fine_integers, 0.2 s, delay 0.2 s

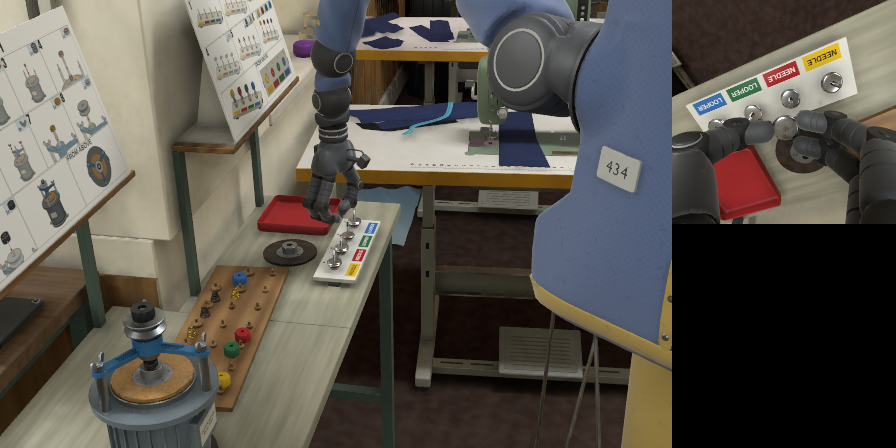R -12 -838 100, 0 0 -100, 98 21 0, 20, tips 0 -22 158, 15 21 160, -15 21 160. Base. Camera 1063 538 936, -55 -71 -44, -78 63 -4
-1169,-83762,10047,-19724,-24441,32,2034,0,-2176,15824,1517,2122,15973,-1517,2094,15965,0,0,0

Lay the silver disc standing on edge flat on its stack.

-5851,-85878,9091,-22439,-21996,128,548,0,-1942,15722,1517,1958,15943,-1517,1935,15935,-6,1,-4
